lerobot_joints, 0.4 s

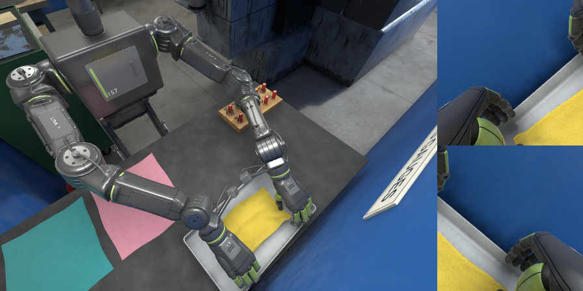R joints 84 3 -100 38 -123 38 -131, 752 -37 48, 24 1 -97, 96 12 24, 43, tips 15 18 125, 21 75 126, 4 78 126, -13 76 122, -28 77 109. L joints 70 20 -65 54 41 -46 32, 745 157 52, 24 -4 -97, -96 10 -25, 42, tips 15 -18 125, 21 -75 125, 4 -75 125, -12 -76 122, -27 -78 109. Torso joints 399. Base. Camera 754 -117 705, -44 35 -83, 64 77 -1
{"right_j1.pos": 84.1, "right_j2.pos": 3.0, "right_j3.pos": -100.3, "right_j4.pos": 38.1, "right_j5.pos": -123.3, "right_j6.pos": 38.1, "right_j7.pos": -130.6, "right_grip.pos": 45, "right_thumb_x.pos": 15.1, "right_thumb_y.pos": 18.1, "right_thumb_z.pos": 124.8, "right_index_x.pos": 21.2, "right_index_y.pos": 74.9, "right_index_z.pos": 125.5, "right_middle_x.pos": 4.0, "right_middle_y.pos": 77.9, "right_middle_z.pos": 126.1, "right_ring_x.pos": -12.5, "right_ring_y.pos": 75.9, "right_ring_z.pos": 121.9, "right_little_x.pos": -27.7, "right_little_y.pos": 77.2, "right_little_z.pos": 109.5, "left_j1.pos": 70.1, "left_j2.pos": 20.4, "left_j3.pos": -64.5, "left_j4.pos": 53.6, "left_j5.pos": 40.5, "left_j6.pos": -46.0, "left_j7.pos": 31.6, "left_grip.pos": 44, "left_thumb_x.pos": 14.9, "left_thumb_y.pos": -18.1, "left_thumb_z.pos": 124.5, "left_index_x.pos": 20.8, "left_index_y.pos": -74.7, "left_index_z.pos": 125.3, "left_middle_x.pos": 3.7, "left_middle_y.pos": -75.1, "left_middle_z.pos": 125.3, "left_ring_x.pos": -12.2, "left_ring_y.pos": -75.8, "left_ring_z.pos": 121.7, "left_little_x.pos": -27.4, "left_little_y.pos": -77.8, "left_little_z.pos": 109.0, "t1.pos": 398.9, "forward.pos": 0.0, "left.pos": 0.0, "turn_left.pos": 0.0}

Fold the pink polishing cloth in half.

{"right_j1.pos": 86.7, "right_j2.pos": 6.5, "right_j3.pos": -100.4, "right_j4.pos": 45.4, "right_j5.pos": -124.4, "right_j6.pos": 41.3, "right_j7.pos": -127.4, "right_grip.pos": 44, "right_thumb_x.pos": 14.9, "right_thumb_y.pos": 17.5, "right_thumb_z.pos": 125.2, "right_index_x.pos": 21.4, "right_index_y.pos": 74.8, "right_index_z.pos": 125.4, "right_middle_x.pos": 4.1, "right_middle_y.pos": 75.3, "right_middle_z.pos": 125.9, "right_ring_x.pos": -12.8, "right_ring_y.pos": 76.7, "right_ring_z.pos": 121.3, "right_little_x.pos": -27.6, "right_little_y.pos": 77.3, "right_little_z.pos": 109.5, "left_j1.pos": 71.2, "left_j2.pos": 22.5, "left_j3.pos": -64.8, "left_j4.pos": 58.8, "left_j5.pos": 40.6, "left_j6.pos": -49.8, "left_j7.pos": 33.6, "left_grip.pos": 44, "left_thumb_x.pos": 15.0, "left_thumb_y.pos": -17.9, "left_thumb_z.pos": 124.5, "left_index_x.pos": 20.4, "left_index_y.pos": -74.1, "left_index_z.pos": 126.1, "left_middle_x.pos": 3.8, "left_middle_y.pos": -75.1, "left_middle_z.pos": 125.2, "left_ring_x.pos": -12.1, "left_ring_y.pos": -76.0, "left_ring_z.pos": 121.2, "left_little_x.pos": -27.3, "left_little_y.pos": -77.9, "left_little_z.pos": 109.0, "t1.pos": 399.2, "forward.pos": -0.2, "left.pos": 0.2, "turn_left.pos": 0.0}
